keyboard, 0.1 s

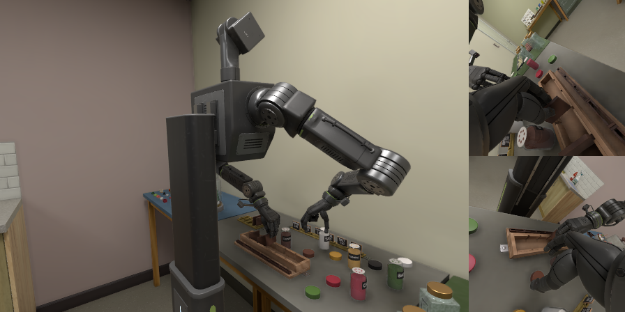R 291 389 916, 0 100 0, -97 0 24, 58, tips 13 4 105, 20 74 106, 5 75 105, -8 34 56, -18 33 50. L 132 435 990, 12 99 1, -55 6 83, 0, tips 12 -33 104, 18 -45 105, 5 -44 105, -8 -34 48, -16 -29 51. Base. Camera 1341, 0 11 99, 100 3 0

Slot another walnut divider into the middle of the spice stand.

L> d1 w1 e1
